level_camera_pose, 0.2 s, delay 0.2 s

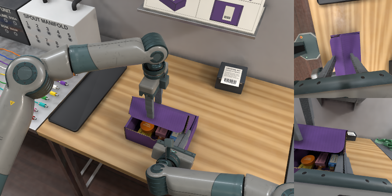R 122 827 576, 40 36 85, 90 2 -43, 2. L 10 746 631, 1 100 1, 40 -1 92, 61. Base. Camera 1785, -2 74 67, 100 2 0
R530707394540536585590502457002 L502686408501600501540499592061 B500500500

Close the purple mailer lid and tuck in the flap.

R530707394539536585590503457000 L503691410502600505540495591060
